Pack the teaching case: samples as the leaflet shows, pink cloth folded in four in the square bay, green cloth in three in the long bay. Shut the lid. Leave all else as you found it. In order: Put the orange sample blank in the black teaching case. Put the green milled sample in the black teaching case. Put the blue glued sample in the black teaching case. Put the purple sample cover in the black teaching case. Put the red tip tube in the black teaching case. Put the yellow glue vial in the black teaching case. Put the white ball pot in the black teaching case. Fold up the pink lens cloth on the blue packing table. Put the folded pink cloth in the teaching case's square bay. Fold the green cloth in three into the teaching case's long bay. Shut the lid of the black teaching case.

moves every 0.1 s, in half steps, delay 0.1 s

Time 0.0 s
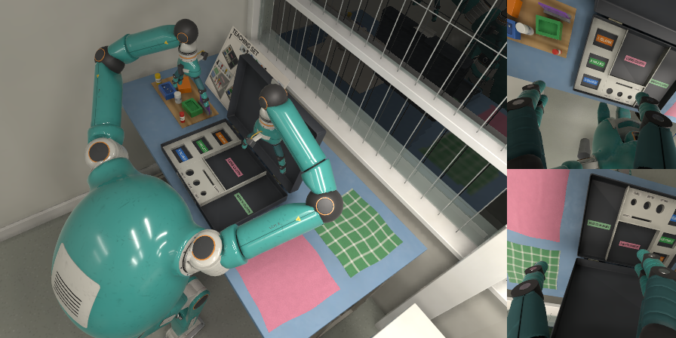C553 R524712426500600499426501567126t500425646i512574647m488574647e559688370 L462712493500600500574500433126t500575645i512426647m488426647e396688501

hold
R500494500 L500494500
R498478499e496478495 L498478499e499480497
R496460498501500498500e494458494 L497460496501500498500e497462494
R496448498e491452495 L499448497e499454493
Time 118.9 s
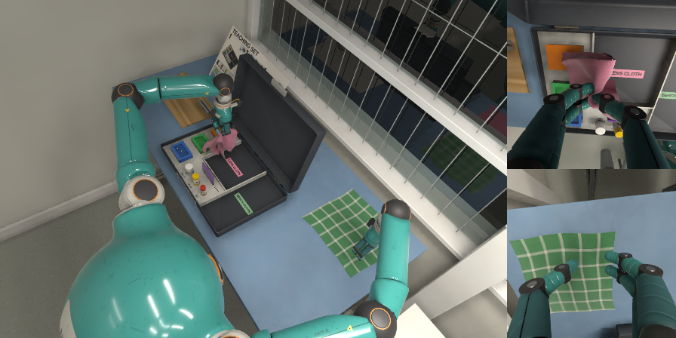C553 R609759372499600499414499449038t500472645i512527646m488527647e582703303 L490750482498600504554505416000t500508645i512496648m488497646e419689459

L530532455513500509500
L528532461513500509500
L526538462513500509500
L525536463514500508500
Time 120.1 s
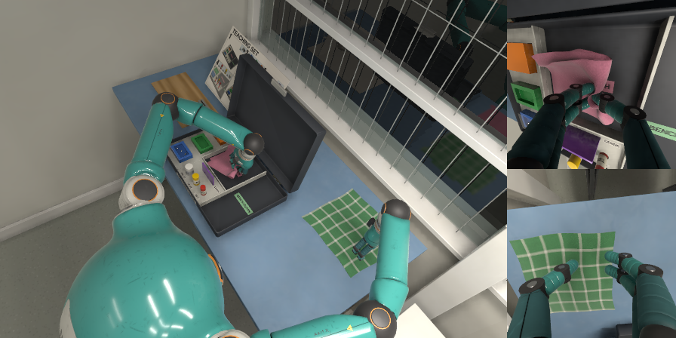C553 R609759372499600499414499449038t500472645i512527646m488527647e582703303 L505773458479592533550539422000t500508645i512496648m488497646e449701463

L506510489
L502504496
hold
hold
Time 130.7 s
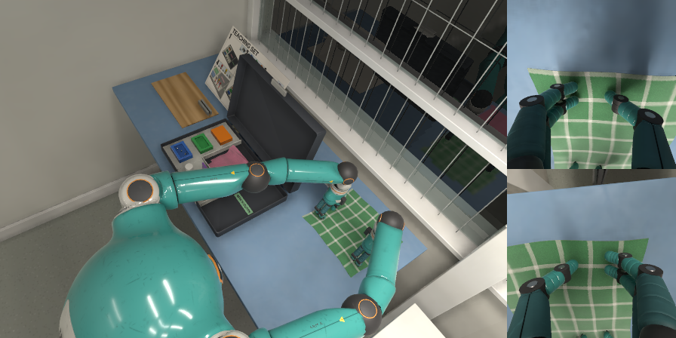C553 R615779375499600499414499448035t500473646i512525646m488525646e579714311 L590779417500600499586501551035t500527646i512474647m488475647e517713407

Rt500505500i500496500m500495500 Lt500495500i500505500m500505500
Rt500505500i500496500m500496500 Lt500495500i500505500m500505500
Rt500505500i500496500m500496500 Lt500495500i500505500m500505500
R501510498t500505500i500496500m500496500 Lt500495500i500505500m500505500
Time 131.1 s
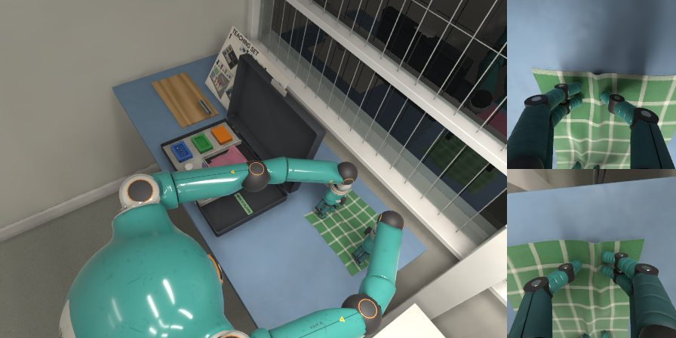C553 R615779375500600500414499448024t500479645i512520646m488520646e579714311 L590779417500600499586501551024t500521645i512480646m488481647e516713408

Rt500505500i500496500m500496500 Lt500495500i500505500m500505500
Rt500504500i500496500m500496500 Lt500496500i500504500m500505500
R501508498t500504500i500496500m500496500 Lt500496500i500504500m500505500
Rt500504500i500496500m500496500 Lt500496500i500504500m500504500
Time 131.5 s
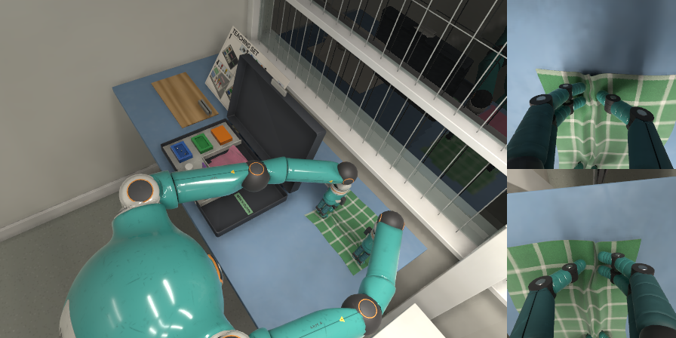C553 R615779375500600500414499448014t500484645i512516646m488516646e579714311 L590779417499600499586501551013t500515645i512485646m488486646e516713408

Rt500504501i500496501m500496501 Lt500496500i500504500m500504500
R501510498t500504501i500496501m500496501 L500510500t500496500i500504500m500504500
Rt500504500i500496500m500496500 Lt500497501i500504501m500504501
R501510498t500505500i500495500m500495500 Lt500497501i500504501m500504501
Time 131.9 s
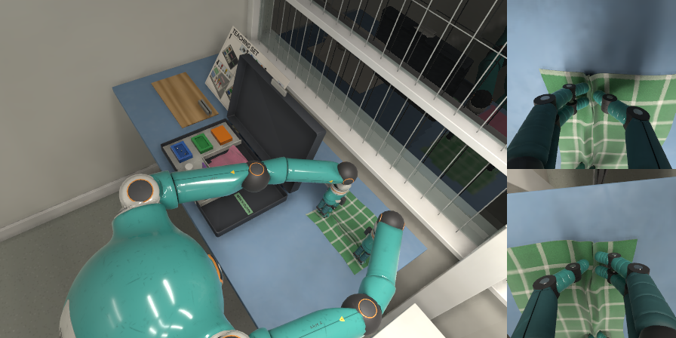C553 R615779375499600500414499448006t500489646i512512647m488511647e579714311 L590779417499600499586501551003t500510645i512489646m488491646e517713407

Rt500505500i500494500m500494500 Lt500497500i500504500m500504500
Rt500505500 L498512499t500495500i500505500m500505500
R501510498t500503500i500494500m500494500 Lt500499500i500506500m500506500
R501510498t500500499i500493499m500498499 L500510500
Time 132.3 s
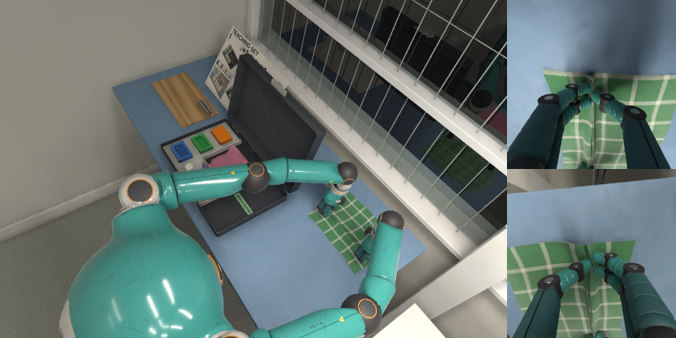C553 R615779375499600500415499448000t500492646i512508647m488509648e579714311 L590779417499600499586501551000t500508646i512492647m488494647e516713408

Rt500500499i500493499 Lt500495498i500504498m500504498
R503510499t500506497i500495497m500494497 Lt500487495i500508496m500508496
Rt500513495i500492496m500489496 Lt500481491i500512493m500513493
Rt500519491i500487493m500485493 Lt500481490i500514493m500515492
